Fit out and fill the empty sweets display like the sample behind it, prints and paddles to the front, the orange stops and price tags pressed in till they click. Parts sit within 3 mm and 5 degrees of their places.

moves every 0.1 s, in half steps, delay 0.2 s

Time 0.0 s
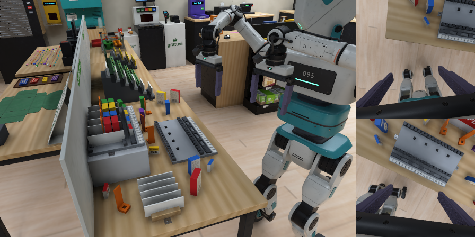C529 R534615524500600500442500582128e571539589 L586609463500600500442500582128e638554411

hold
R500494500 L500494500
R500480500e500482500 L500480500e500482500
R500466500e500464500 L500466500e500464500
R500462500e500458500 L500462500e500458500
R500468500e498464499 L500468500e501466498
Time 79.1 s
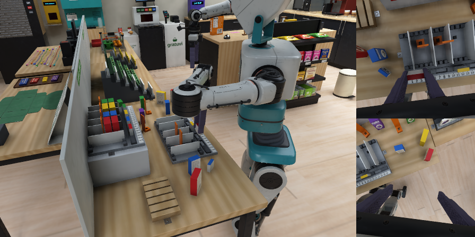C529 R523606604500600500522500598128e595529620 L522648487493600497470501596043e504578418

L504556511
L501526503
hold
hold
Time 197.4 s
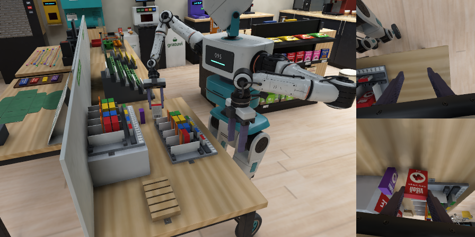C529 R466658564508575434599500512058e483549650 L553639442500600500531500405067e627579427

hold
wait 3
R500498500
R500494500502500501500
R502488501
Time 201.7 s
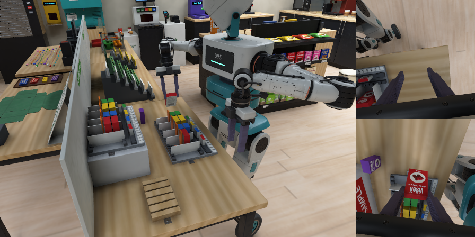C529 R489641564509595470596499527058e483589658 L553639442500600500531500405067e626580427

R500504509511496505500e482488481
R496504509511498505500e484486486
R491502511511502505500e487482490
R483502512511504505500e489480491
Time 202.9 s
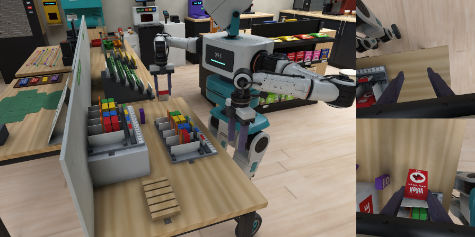C529 R476640571501600494598500521058e474580650 L553639442500600500531500405067e627579427

R474484508505506502500e497490497
R480486506505506502500e496490498
R483488503504506502500e497488497
R488492503
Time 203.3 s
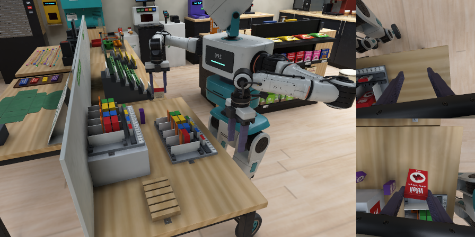C529 R470636573500600499599500515058e474577649 L553639442500600500531500405067e627579427

R492494503502502501500
hold
hold
hold
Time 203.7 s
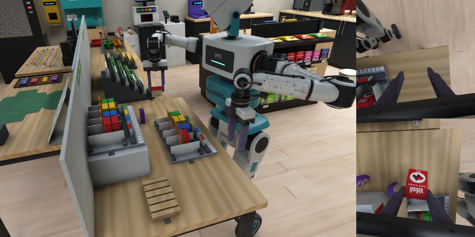C529 R468635574500600500599500512058e473575648 L553639442500600500531500405067e627579427

B496500504
B483500516
B468499530
L508498501 B457498540
R504498502 B456498542
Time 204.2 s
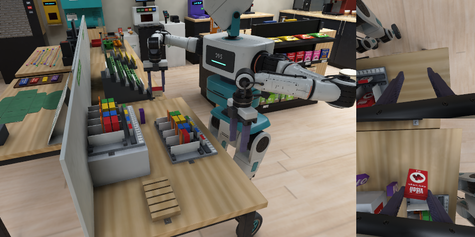C529 R469635572500600500599500514058e474575647 L557639443500600500532500405067e631579430

B463499535
B478500521
hold
R496502498 L494502499
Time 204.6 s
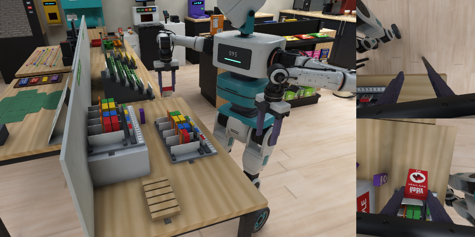C529 R484635570499600500597501526058e479575645 L587638452500600500543500410067e662579448

hold
hold
hold
hold
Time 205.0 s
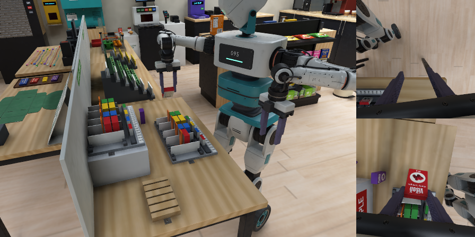C529 R485635570500600500596500527058e479575644 L589639453500600500544500410067e664579449

hold
R507478484498504499500
R515458461496510498500
R527466425487528499500
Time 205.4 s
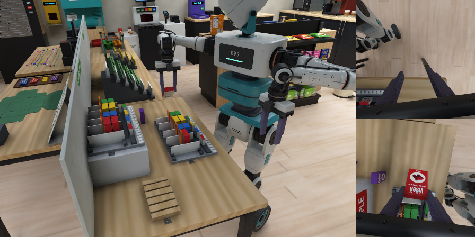C529 R485635570499600500596500527058e479575644 L589639453500600500544500410067e664579449

R539484393477548498500
R542494383470562499500
R540496382466570502500e483484435
R537498383464572508500e487480413
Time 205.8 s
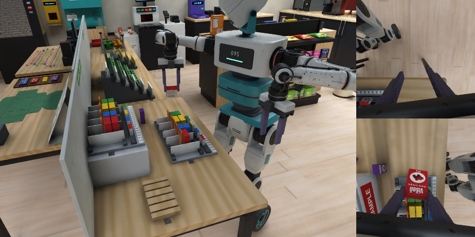C529 R491628554500600490600501506058e475572634 L589639453500600500544500410067e664579449

R535496384466572513500e489474388
R533496388468570517500
R530496389469570519500
R529496397474568523500
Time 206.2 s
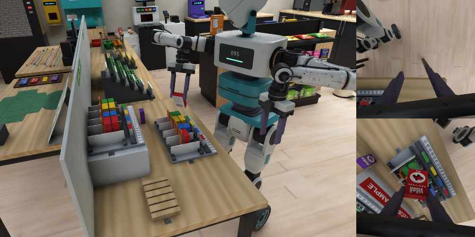C529 R499628529483594470588501453058e472567613 L589639453500600500544500410067e664579449

R527494405478564525500
R528496408482556525500e589486341
R529506412487546520500e601480368
R523522434492530514500e582492410
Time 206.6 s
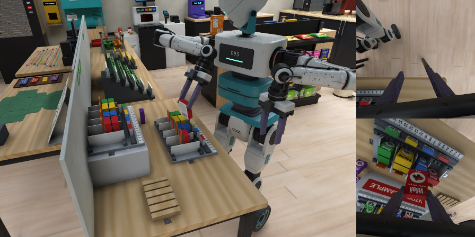C529 R505627506451582470553501415058e481562574 L589639453500600500544500410067e664579449

R515534456495514506500
R506526481
hold
R500502500
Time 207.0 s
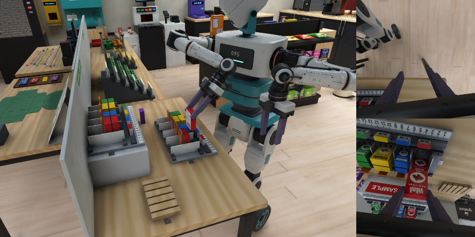C529 R511631491436574480530500405058e499562552 L589639453500600500544500410067e664579449

hold
hold
hold
R500520500
R500540500
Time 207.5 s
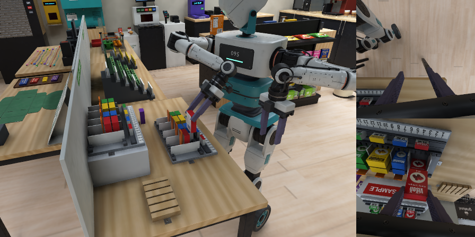C529 R511632490436574479531500405058e499563552 L589639453500600500544500410067e664579449

R500546500
R500546500
R500546500
R500546500
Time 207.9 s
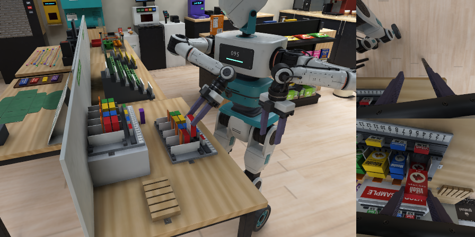C529 R511639490436574479531500405058e499566551 L589639453500600500544500410067e664579449

R500538500
R500530500502500501500
R500516500
R502506501500500500500
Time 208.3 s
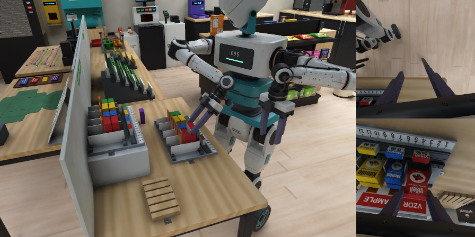C529 R511649490436574479531500405058e500572549 L589639453500600500544500410067e664579449

hold
hold
hold
R500504500
R500508500
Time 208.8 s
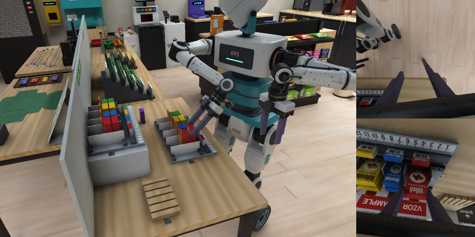C529 R511651490436574480531500405058e500573548 L589639453500600500544500410067e664579449

R500510500
R500510500
R500510500
R500510500
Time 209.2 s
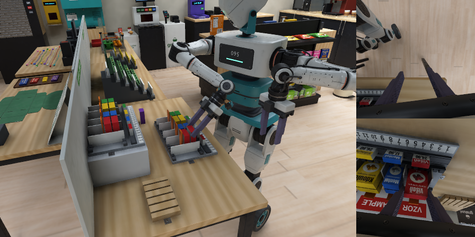C529 R511653490436574480531500405058e500574548 L589639453500600500544500410067e664579449

R500510500
R500508500
hold
hold
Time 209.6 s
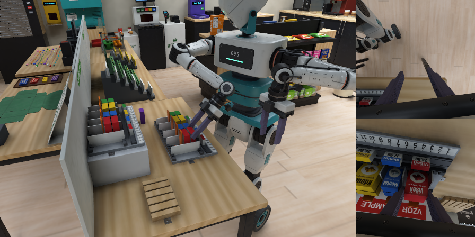C529 R511655490436574480531500405058e500576548 L589639453500600500544500410067e664579449

R500502500
hold
R500502500
hold
hold
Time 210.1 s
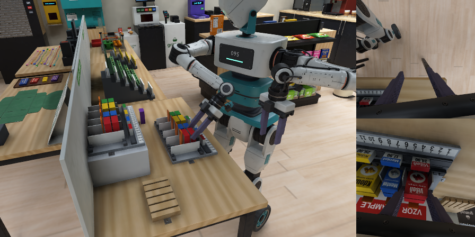C529 R511656490436574480531500405058e501576548 L589639453500600500544500410067e664579449

R500500500500500500506
hold
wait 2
R500484500
R500452500
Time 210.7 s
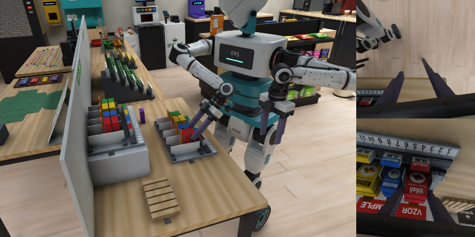C529 R511656490436574480531500405064e501576548 L589639453500600500544500410067e664579449

R504432506502500495500
R512430517506500483500
R524440530510500467500
R537448545517500453500e452476553
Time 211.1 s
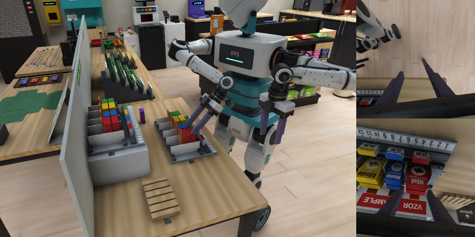C529 R511647491437575480531500405064e499571550 L589639453500600500544500410067e664579449

R548454554520500441540
R556458560520502437540
R554460561519502443540
R547460556515500456540
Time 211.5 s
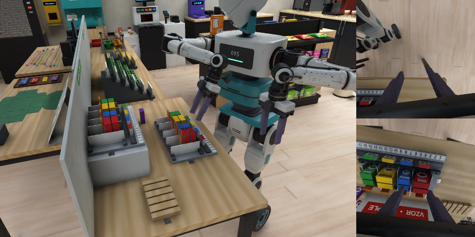C529 R519635500466593489531500405064e489566561 L589639453500600500544500410067e664579449

R532470541510500474540
R515488520505500489524
hold
hold
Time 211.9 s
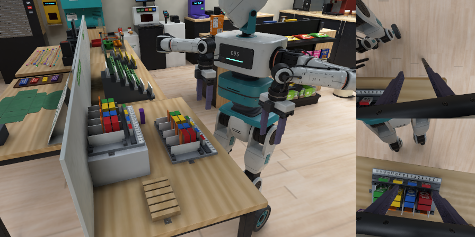C529 R529626511499600499531499405104e482568570 L589639453500600500544500410067e664579449

hold
hold
hold
hold
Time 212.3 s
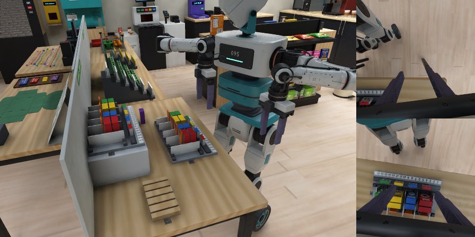C529 R529626512500600500531500405110e482569570 L589639453500600500544500410067e664579449

hold
hold
hold
hold
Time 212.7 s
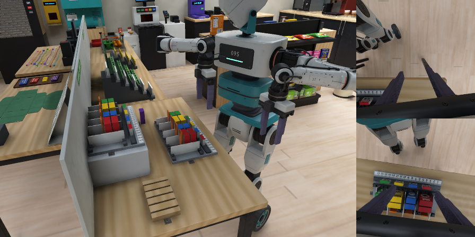C529 R529626512500600500531500405110e482569570 L589639453500600500544500410067e664579449

hold
hold
hold
hold
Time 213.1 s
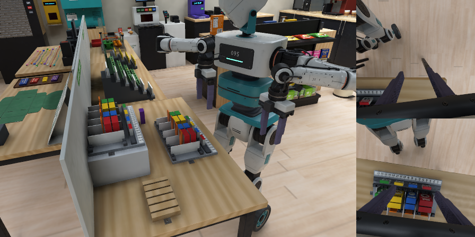C529 R529626512500600500531500405110e482569570 L589639453500600500544500410067e664579449

done
